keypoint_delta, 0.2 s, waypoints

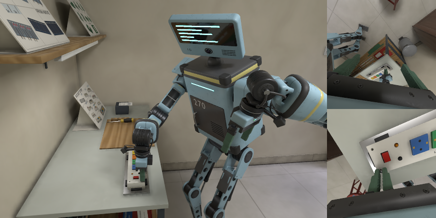R -85 650 835, 0 100 0, 1 0 100, 8. L 242 353 639, -17 97 19, -74 0 -67, 110. Base. Camera 715, 1 35 94, 100 -2 0

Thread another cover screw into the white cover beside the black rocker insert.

R500502500486500514514500486 L499500500502501497499500500 B500500500
